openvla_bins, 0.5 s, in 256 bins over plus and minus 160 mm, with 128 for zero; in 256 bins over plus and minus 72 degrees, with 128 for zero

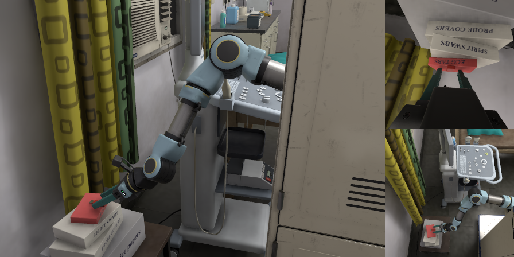R -281 218 1005, -78 44 44, -26 41 -88, 40. Camera 851, -1 -91 -42

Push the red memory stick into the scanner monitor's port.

128 129 129 128 128 128 0
